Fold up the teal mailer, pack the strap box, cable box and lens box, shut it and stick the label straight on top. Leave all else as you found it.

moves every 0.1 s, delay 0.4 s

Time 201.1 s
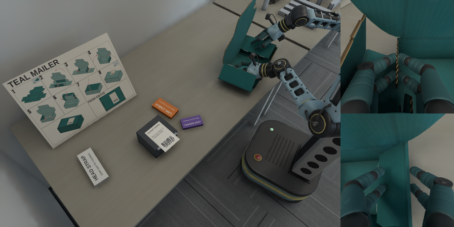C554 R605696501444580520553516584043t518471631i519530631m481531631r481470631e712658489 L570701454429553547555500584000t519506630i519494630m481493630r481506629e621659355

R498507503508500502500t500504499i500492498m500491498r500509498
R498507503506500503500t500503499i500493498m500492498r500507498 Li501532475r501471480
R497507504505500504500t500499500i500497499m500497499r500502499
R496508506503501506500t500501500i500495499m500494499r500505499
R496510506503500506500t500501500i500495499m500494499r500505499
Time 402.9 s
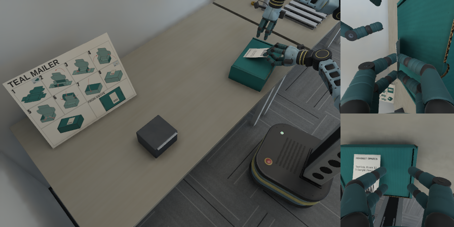C554 R607678495492599488555514582037t518474631i519527631m481527631r481474631e684644496 L606684465428536559528593477000t518505629i519495630m481495630r481506630e647653357

hold
R488506483503500498500e487497495
R476513467505501497500e474494486
R467518455507501495500
R466518454507501496500
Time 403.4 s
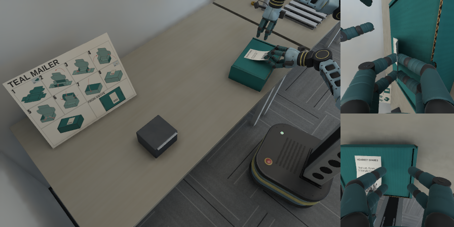C554 R607678495492599488555514582037t518474631i519527631m481527631r481474631e684644496 L608686464429541558532591474000t518505629i519495630m481495630r481506630e647653357

R473518463506500497500
R483518475504500499500
R492517487502500500500
R498516494
R500515498
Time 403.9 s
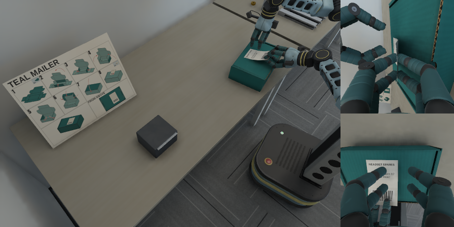C554 R596684481498600496557504582037t518474631i519527631m481527631r481474631e671641487 L607686464429541558532591474000t518505629i519495630m481495630r481506630e647653357

R501514500
R501511500
hold
hold
Rm500500502r500499501
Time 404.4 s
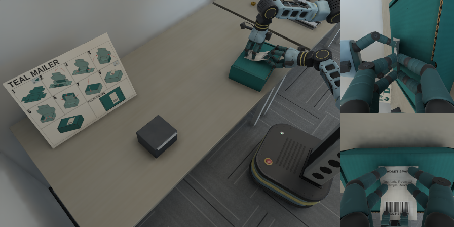C554 R592691476499600499557501582037t518474631i519527631m481527630r481474631e668640484 L608686464429541558532591474000t518505629i519495630m481495630r481506630e647653357

hold
hold
Rm500500502 Lt500490495i500517490m500517490r500482490
Lt500500501i500499500m500501500r500501500
Lt500502500i500498500m500498500r500502500
Rt501499500i500500501m500501503 Lt500504500i500496500m500496500r500504500
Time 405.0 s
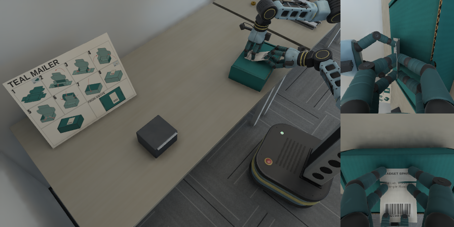C554 R592691476500600499556501583037t518474631i519527631m481526630r481474631e668640484 L608686464429541558532591474000t518505629i519495630m481495630r481506630e647653357

Rt501499499 Lt500511500i500488500m500487500r500510500
Rm500501502r500498500 Lt500516500i500485500m500484500r500515499
Lt500516500i500488501m500487501r500515500
Rr500499500 Lt500513500r500511499
Rt499501501m500502501r500501500
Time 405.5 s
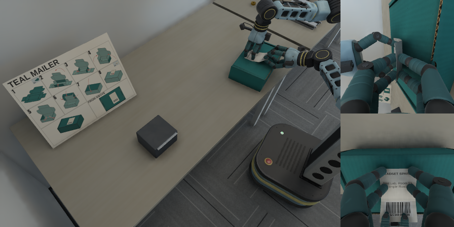C554 R592691476500600499556501583037t519473631i519526631m481526631r481474631e668640484 L608686464429541558532591474002t518510630i519492630m481492630r481511631e647653357

Lt500498500i500504499m500505499r500498499
Lt500488498i500514496m500514496r500487497
Rm500502501 Lt500479495i500525490m500525490r500475492
Lt500478492i500528485m500528485r500469486
Rm500502501 Lt500489496i500513493m500513493r500481492
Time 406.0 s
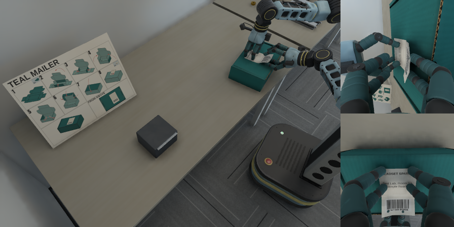C554 R592691476500600500557500583037t519473631i519526631m481526632r481473631e668640484 L608686464429541558532591474034t518529630i519479631m481478631r481525630e647653357

Lt500494499i500501501m500504500r500488496
R502509500499500500500i500501501m500503501 L502497499t500497501i500496504m500499503r500493499
Lt500499501i500494504m500496503r500497500
Rm500503500 Lt500501501i500494503m500495502r500500501
Lt500503501i500493503r500502501
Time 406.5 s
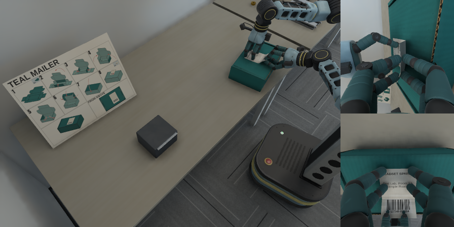C554 R592691476499600500557501582037t518473631i519526631m481526632r481473631e668640484 L607687464429541558532591474000t518515628i519499623m481498624r481513628e647653357

Rt500499500 Li500494502m500494502r500502500
Lt500502500i500495502m500495502r500503500
Lt500502500i500496501m500495502
Ri500500501 L499500501i500497501r500502500
L499501502m500497501
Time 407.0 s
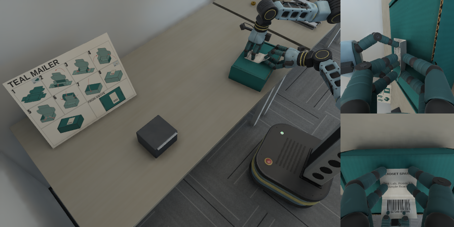C554 R592691476499600500557501582037t518474631i519527631m481527631r481473631e668640484 L608686464429541558532591474009t518517630i519492629m481492628r481514631e647653357

Li500498501
Lr500501501
Lt500501501
hold
Rt501499501 Lr500502500
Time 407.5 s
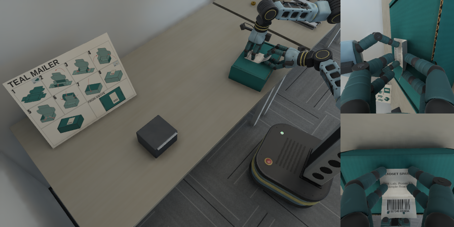C554 R592691476499600500557501582037t518474631i519527631m481527631r481473631e668640484 L608686464429541558532591474016t518519630i519487630m481487630r481517630e647653357

Ri500500502 L499500501t500501500
Rt501498501 L499499501r500501500
L499498501i500499500m500499500
Rt500498500 L500497501t500502500i500497500m500497500r500502500
Rm500501500 L500496500t500500499i500499500m500498500r500499500
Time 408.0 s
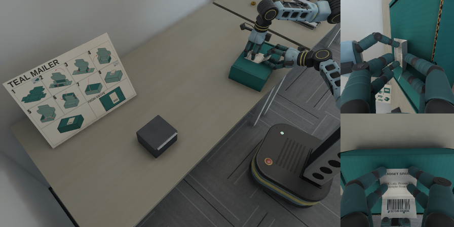C554 R592691476499600500557501582037t519474631i519527631m481527631r481473631e668640484 L608686464429541558532591474017t518519631i519486631m481486630r481517631e647653357

L500496500t500502500i500497500m500497500r500502500
Rm500500501 L500496500t500509500i500487500m500488500r500509500
Rm500499500 Lt500513499i500485500m500486500r500513499
Lt500513499m500488500r500513499
Lt501509499r500510499
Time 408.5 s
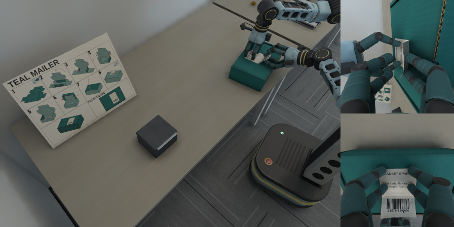C554 R592691476499600500557500582037t519473631i519526631m481528631r481474631e669640484 L607685465429541558532591474022t518522631i519484631m481484631r481520631e647653357

Lt501505500r500507499
Rt500500501m500499500 L499500501t500499501i500503500m500503500r500498500
Ri500502502 Lt500491500i500513498m500512498r500486499
Lt500482498i500524494m500523494r500474495
Ri500502501 Lt500479495i500529489m500529489r500468490
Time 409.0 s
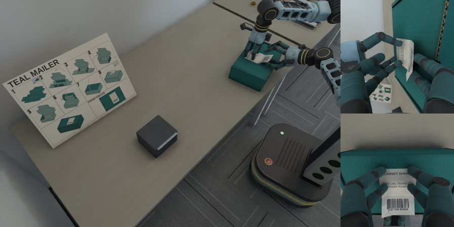C554 R592691476499600501557500582037t519473631i519526631m481528631r481474631e668640484 L608684464429541558532591474052t519537630i519470631m481470631r481534630e647653357

Lt500490497i500513495m500513495r500481494
Rt500499500 Lt500491499i500506500m500506500r500485496
Lt500496500i500497504m500497504r500492498
Lt500497501i500494505m500494505r500495500
L503499498t500498501i500494504m500494504r500497500
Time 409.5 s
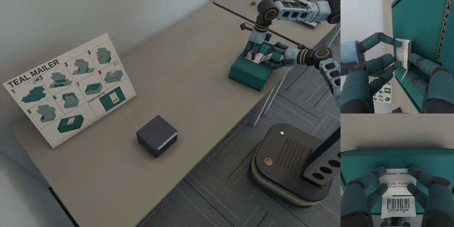C554 R592691476499600500557501582037t519474631i519526631m481527631r481474631e669640484 L607685465429541558532591474012t519522629i519494624m481493624r481519629e647653358

L503503498t500499501i500495503m500495503r500498500
L503505498t500499499i500499500m500499500r500499499
Lt500500499i500503498m500503498r500500499
Rm500499500 Lt500503499i500501498m500501498r500503500
Lt500505500i500498499m500498499r500505500
